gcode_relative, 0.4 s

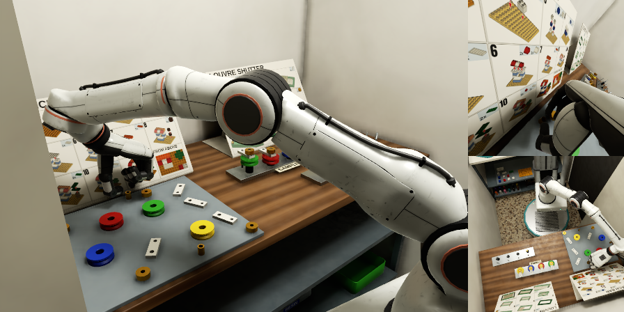R 719 348 853, 0 2 -100, 49 -87 -2, 9, tips 24 45 154, 25 89 156, 9 61 105, -14 57 94, -30 55 85. Base. Camera -155 471 1330, 81 -41 -41, -45 -89 -1

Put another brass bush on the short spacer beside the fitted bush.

G91 G1 X1.8 Y-3.0 Z-17.6
